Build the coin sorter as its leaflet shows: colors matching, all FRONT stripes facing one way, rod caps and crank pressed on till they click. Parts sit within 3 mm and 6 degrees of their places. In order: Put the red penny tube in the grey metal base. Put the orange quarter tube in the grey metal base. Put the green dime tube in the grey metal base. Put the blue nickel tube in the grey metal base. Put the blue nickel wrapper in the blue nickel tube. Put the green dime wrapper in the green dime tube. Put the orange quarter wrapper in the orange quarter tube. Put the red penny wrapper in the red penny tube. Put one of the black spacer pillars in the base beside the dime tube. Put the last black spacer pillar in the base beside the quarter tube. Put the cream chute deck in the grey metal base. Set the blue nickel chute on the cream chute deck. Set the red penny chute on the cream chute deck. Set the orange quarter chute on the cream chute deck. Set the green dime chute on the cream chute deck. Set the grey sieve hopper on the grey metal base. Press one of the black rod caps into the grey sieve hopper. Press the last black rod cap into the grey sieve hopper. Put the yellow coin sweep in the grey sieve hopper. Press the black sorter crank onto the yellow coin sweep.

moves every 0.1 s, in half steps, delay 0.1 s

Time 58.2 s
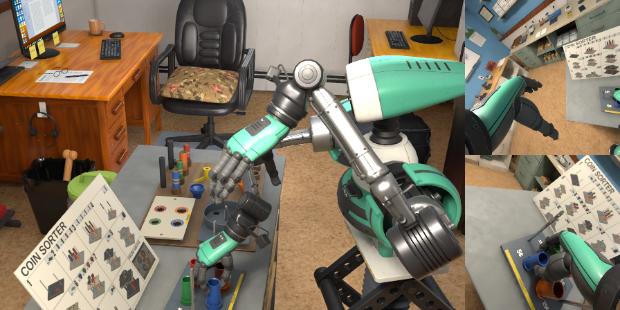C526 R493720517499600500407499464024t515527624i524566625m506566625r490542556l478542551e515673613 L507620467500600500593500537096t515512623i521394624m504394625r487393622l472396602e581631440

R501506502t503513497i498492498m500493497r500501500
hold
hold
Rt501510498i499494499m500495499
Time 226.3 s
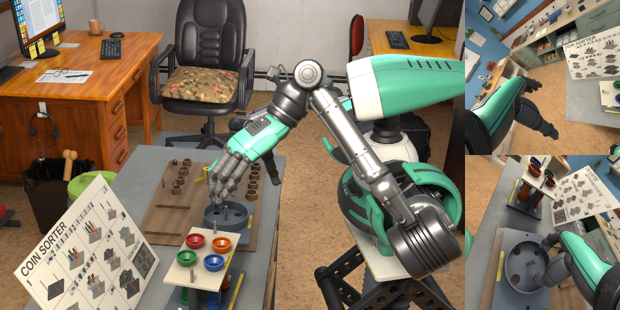C526 R497715610500600500446500416060t515509624i524584626m507584625r490540566l478539559e572659686 L507620467500600500593500537096t515512623i521394624m504394625r487393622l472396602e580631440

R500500500
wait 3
R501516502t500503500i500497500m500497500
R501532502t500509500i500492500m500492500
R501540502t500512500i500488500m500488500
R502538499t500511500i500488500m500488500
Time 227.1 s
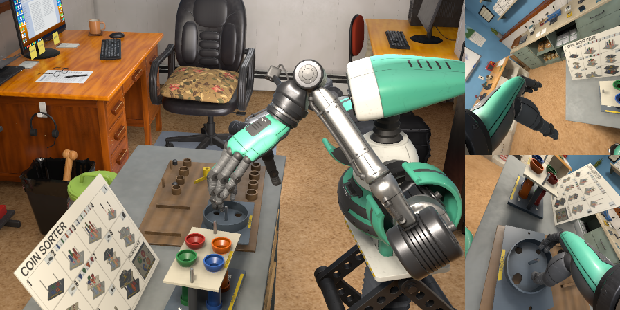C526 R497720610501600500446500416045t515517624i524576626m507576625r490540566l478539559e571660686 L507620467500600500593500537096t515512623i521394624m504394625r487393622l472396602e580631440

R502524499t500510500m500489500
Rt500508500i500494500m500495500
Rt500503500i500496500m500496500
Ri500498500m500499500
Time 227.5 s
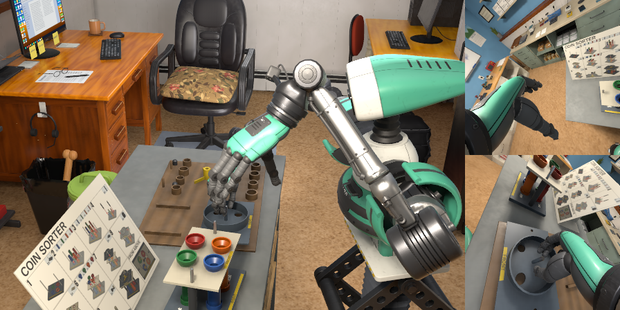C526 R498723610501600500446500416025t515527625i524567626m507567625r490540566l478539559e571660686 L507620467500600500593500537096t515512623i521394624m504394625r487393622l472396602e580631440

Rt501505499i499496499m500496499r500500499l501500499
Rt500505500i500494500m500496500r500501500l501500500
Rm500495500
Rt500503500i500495500m500496500
